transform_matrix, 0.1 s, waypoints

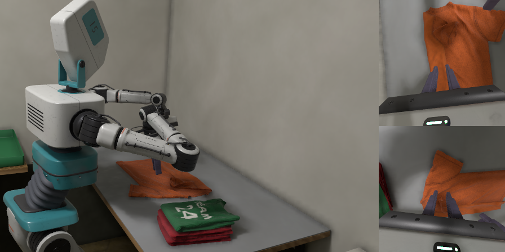R 380 -144 106, 24 4 -97, 32 94 12, 28. L 557 12 101, 8 -31 -95, -99 11 -12, 25. Base. Camera -509 -1384 725, 62 74 -27, 78 -63 8
right matrix: -0.917 0.321 0.239 0.380 0.339 0.940 0.038 -0.144 -0.212 0.116 -0.970 0.106; gripper: 0.028
left matrix: -0.143 -0.986 0.084 0.557 -0.945 0.111 -0.308 0.012 0.295 -0.124 -0.948 0.101; gripper: 0.025
base: 0.000 0.000 0.000

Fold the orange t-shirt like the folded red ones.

right matrix: -0.974 0.108 0.199 0.368 0.121 0.991 0.056 -0.143 -0.191 0.079 -0.978 0.105; gripper: 0.031
left matrix: -0.145 -0.986 0.083 0.542 -0.937 0.109 -0.332 0.041 0.319 -0.126 -0.939 0.100
base: 0.000 0.000 0.001
